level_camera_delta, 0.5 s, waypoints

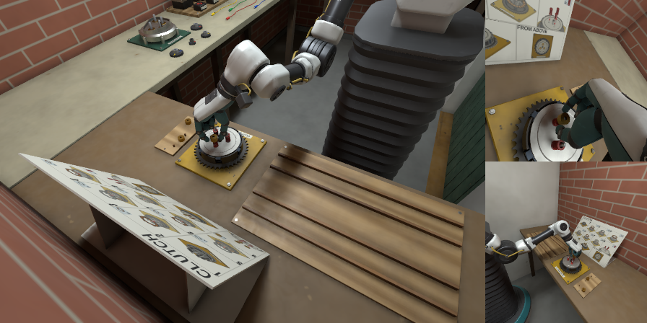R -107 472 491, 0 100 -1, -100 0 -9, 12, tips 13 27 124, 16 65 125, 6 43 70, -10 41 63, -22 40 57. Base. Camera 558, -4 76 65, 100 6 0

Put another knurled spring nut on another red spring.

R498480503500497500501t501500500i500500500m500500503r500500503l500500502
